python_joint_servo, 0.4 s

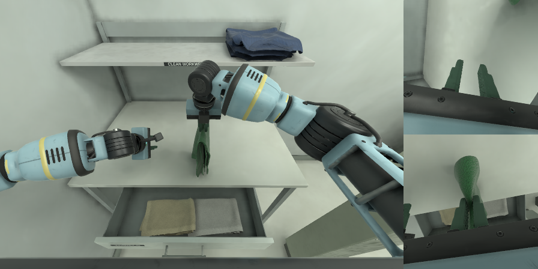R joints 100 8 -76 74 72 -96 63, 556 -6 1058, 18 1 -98, 1 -100 -1, 10. L joints 88 51 -90 113 33 -58 -13, 563 202 973, 71 -14 -69, -70 -3 -71, 28. Torso joints 487. Base. Head 0 43. Camera 136 0 1415, 73 0 -68, 0 -100 0
right.servo_j([1.741, 0.138, -1.328, 1.294, 1.258, -1.677, 1.100])
right.gripper.move(0.010)
left.servo_j([1.542, 0.884, -1.567, 1.978, 0.577, -1.018, -0.224])
left.gripper.move(0.028)
torso.move(0.487)
base.move(0.000, 0.000, 0.000)
head.move(0.000, 0.749)

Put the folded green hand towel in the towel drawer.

right.servo_j([1.712, 0.159, -1.308, 1.475, 1.266, -1.716, 1.250])
right.gripper.move(0.006)
